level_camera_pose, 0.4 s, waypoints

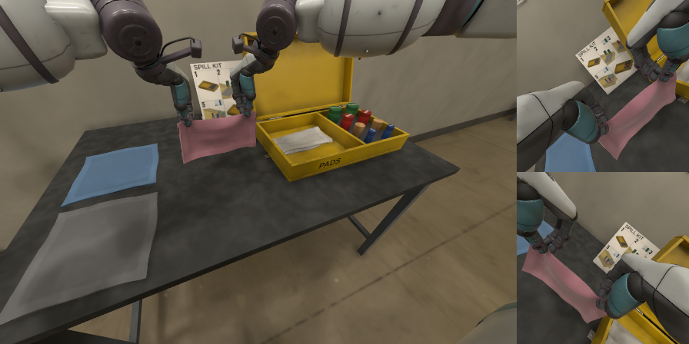R -40 232 552, 0 100 -1, -56 1 83, 0, tips 23 48 152, 28 67 153, 7 61 154. L -207 231 481, 0 100 0, 18 0 -98, 0, tips 23 -54 151, 28 -73 155, 5 -66 153. Base. Head -22 42. Camera 433, 0 67 74, 100 0 0
R490558388500600499444501583000t500500500i500500500m500500500 L448558370500600500518500402000t500500500i500500500m500500500 B500500500 E500500

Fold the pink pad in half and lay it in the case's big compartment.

R503555385t503530487i500484493m500488494 L461555367t503473487i501524490m502507496
